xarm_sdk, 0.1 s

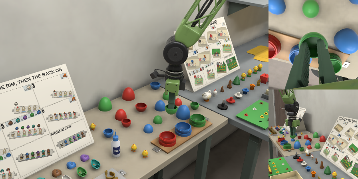R 720 25 73, 1 0 -100, 0 -100 0, 15. Base. Camera 636 1064 699, 19 -86 -47, -97 -22 1
arm.set_servo_cartesian([720.4, 25.0, 73.1, -179.8, -0.5, -0.2])
arm.set_gripper_position(126)
base.move(0.0, 0.0, 0.0)

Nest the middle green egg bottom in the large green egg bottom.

arm.set_servo_cartesian([672.6, 14.2, 74.1, -179.9, -0.1, -0.2])
arm.set_gripper_position(144)
base.move(0.1, 0.1, 0.0)
